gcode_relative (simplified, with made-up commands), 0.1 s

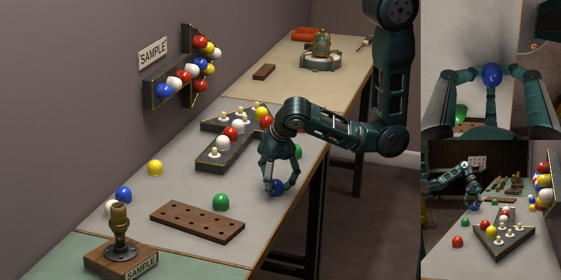R 322 69 23, 0 0 -100, -78 62 0, 35, tips 0 -25 152, 23 14 152, -22 13 152. Base. Camera -32 1691 887, 29 -87 -41, -95 -31 0

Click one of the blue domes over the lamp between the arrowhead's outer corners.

G91 G1 X0.0 Y-1.1 Z5.9 A0.0 B0.0 C0.0 S19.7
